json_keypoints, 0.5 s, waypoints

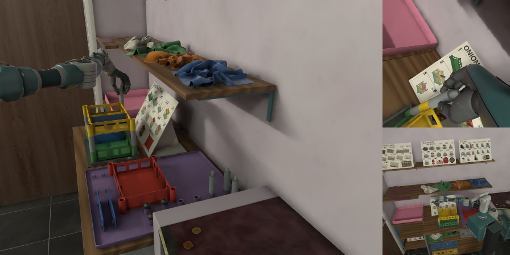R 698 199 254, 5 -1 -100, 99 16 4, 14, tips 15 35 123, 22 64 125, 3 64 125, -13 58 122, -27 60 109. Base. Camera -66 -1144 679, 64 67 -38, 73 -69 1
{"arm": {"points": [692.4, 200.5, 373.5, 681.3, 196.1, 252.9, 714.6, 201.4, 254.4], "thumb": [15.0, 35.3, 123.4], "index": [22.2, 64.4, 125.0], "middle": [3.2, 63.6, 125.3], "ring": [-12.9, 58.1, 122.1], "little": [-27.2, 59.7, 109.0]}, "base": [0.0, 0.0, 0.000]}

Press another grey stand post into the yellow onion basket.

{"arm": {"points": [693.3, 199.4, 380.3, 688.1, 196.6, 260.0, 708.6, 199.9, 260.8], "thumb": [18.7, 64.8, 109.9], "index": [20.7, 48.3, 119.8], "middle": [4.8, 52.8, 121.4], "little": [-27.1, 59.6, 109.0]}, "base": [0.1, 0.1, 0.000]}
